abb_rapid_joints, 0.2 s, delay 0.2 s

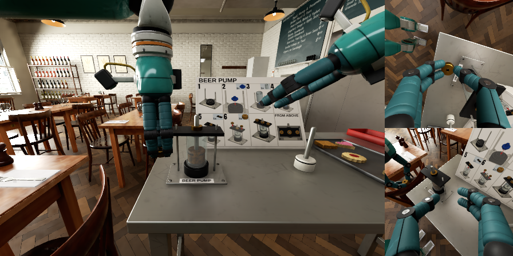R joints 64 85 -52 131 -111 39 -59, 470 -156 210, 59 54 -60, 68 -74 0, 34, tips 0 -26 146, 12 24 147, -12 25 147. L joints 89 41 -66 98 -91 94 88, 441 59 126, 0 0 -100, 97 22 0, 15, tips 0 17 145, 12 -15 146, -12 -16 146. Torso joints 483. Base. Head 0 17. Camera 201 0 234, 96 0 -29, 0 -100 0
T_ROB_R: MoveAbsJ [63.9,85.4,-51.6,131.3,-111.2,38.8,-58.6], vmax, fine, tool0;
T_ROB_R: g_MoveTo 33.7;
T_ROB_R: Set_thumb [0.0,-26.1,145.7];
T_ROB_R: Set_index [11.5,24.4,146.8];
T_ROB_R: Set_middle [-11.5,24.9,146.6];
T_ROB_L: MoveAbsJ [88.6,41.3,-66.2,98.3,-90.7,94.4,87.8], vmax, fine, tool0;
T_ROB_L: g_MoveTo 15.5;
T_ROB_L: Set_thumb [0.0,16.8,144.6];
T_ROB_L: Set_index [11.5,-15.2,145.9];
T_ROB_L: Set_middle [-11.5,-16.4,145.7];
Set_torso [483.1];
Set_base [0.0,0.0,0.0];
Set_head [-0.1,17.2];

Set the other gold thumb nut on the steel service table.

T_ROB_R: Set_thumb [0.0,-26.6,145.6];
T_ROB_R: Set_index [11.5,23.9,146.6];
T_ROB_R: Set_middle [-11.5,25.0,146.5];
T_ROB_L: MoveAbsJ [81.1,38.6,-71.4,96.9,-99.0,87.3,87.0], vmax, fine, tool0;
T_ROB_L: g_MoveTo 0.5;
T_ROB_L: Set_thumb [0.0,7.1,140.6];
T_ROB_L: Set_index [11.5,-9.2,143.6];
T_ROB_L: Set_middle [-11.5,-7.3,142.7];
Set_base [-0.1,0.0,0.0];
